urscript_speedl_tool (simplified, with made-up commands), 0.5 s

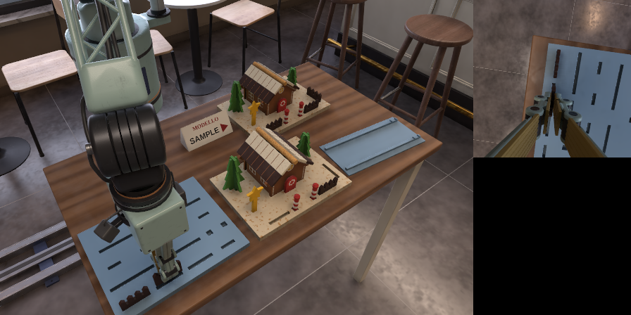R -145 657 358, 0 100 0, -58 0 81, 6. Base. Camera 723, -1 70 71, 100 1 0

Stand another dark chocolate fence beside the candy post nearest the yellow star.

speedl(in_tool([-0.120, -0.007, -0.124, -0.04, -0.03, 0.00]), a=5)
rq_move(255)
set_base([0.000, 0.000, 0.000])
